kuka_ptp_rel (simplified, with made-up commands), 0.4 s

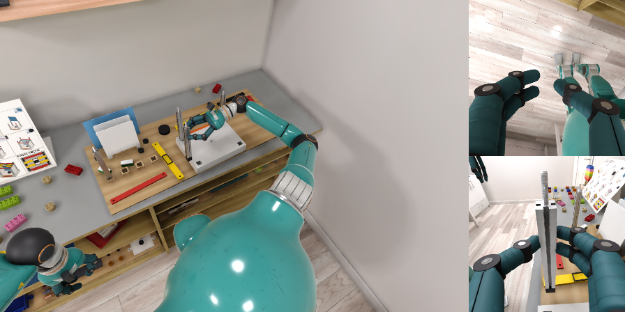R joints 17 67 -1 95 138 -66 18, 446 -294 248, 30 92 -24, 95 -31 -1, 13, tips 0 -14 143, 12 16 146, -12 16 145. L joints 104 88 -82 136 -70 83 -27, 297 238 250, -1 -1 -100, -10 -100 1, 16, tips 0 17 145, 12 -16 147, -12 -17 146. Torso joints 487. Base. Camera -61 152 1001, 33 -51 -79, -77 -63 8

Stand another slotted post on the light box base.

R: PTP_REL {A1 -6.13, A2 0.27, A3 2.91, A4 -2.66, A5 2.74, A6 -5.05, A7 -6.17}
R: GRIP(0.4)
L: PTP_REL {A1 -0.06, A2 -0.01, A3 -0.04, A4 -0.02, A5 -0.03, A6 -0.03, A7 -0.03}
L: GRIP(16.7)
